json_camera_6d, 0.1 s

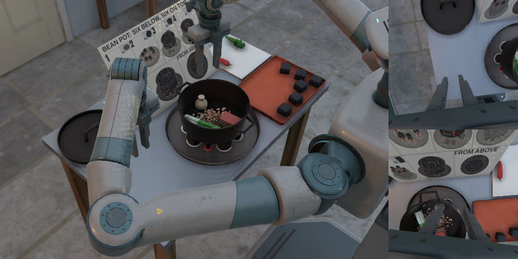R 45 -205 1361, 0 67 74, 82 -42 39, 53. L -147 49 1114, 0 67 74, 67 -55 49, 29. Base. Camera 1040, 0 -67 -74
{"right": {"position": [0.045, -0.205, 1.361], "rotation": [-0.569, -0.607, 0.554, 0.822, -0.419, 0.385], "gripper": 0.053}, "left": {"position": [-0.147, 0.049, 1.114], "rotation": [-0.740, -0.503, 0.448, 0.673, -0.550, 0.495], "gripper": 0.029}, "base": [0.000, 0.000, 0.000]}

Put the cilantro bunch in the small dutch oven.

{"right": {"position": [0.070, -0.255, 1.408], "rotation": [-0.597, -0.592, 0.541, 0.802, -0.441, 0.403], "gripper": 0.053}, "left": {"position": [-0.147, 0.049, 1.114], "rotation": [-0.740, -0.503, 0.447, 0.673, -0.549, 0.496], "gripper": 0.029}, "base": [0.000, 0.000, 0.000]}
